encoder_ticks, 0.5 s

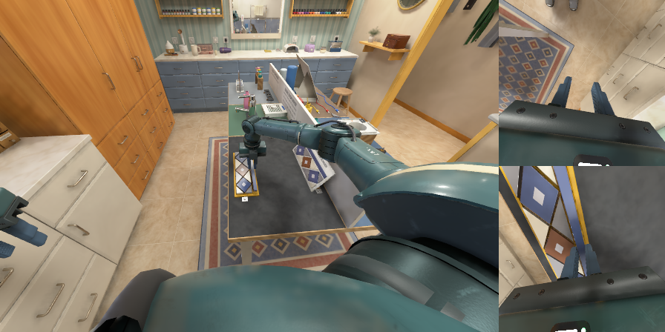R joints 69 37 -81 59 77 -78 45, 573 -314 884, 0 -2 -100, -40 -92 1, 14. L joints 120 59 -119 112 -77 82 44, 419 278 1082, 0 0 -100, 7 100 0, 39. Torso joints 474. Base. Camera 101 -40 1406, 63 -35 -69, -48 -88 0
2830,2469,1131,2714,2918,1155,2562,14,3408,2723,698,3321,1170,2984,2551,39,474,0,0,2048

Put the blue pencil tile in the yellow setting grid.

2821,2455,1133,2682,2916,1168,2545,0,3408,2723,698,3322,1170,2984,2551,39,474,0,0,2048
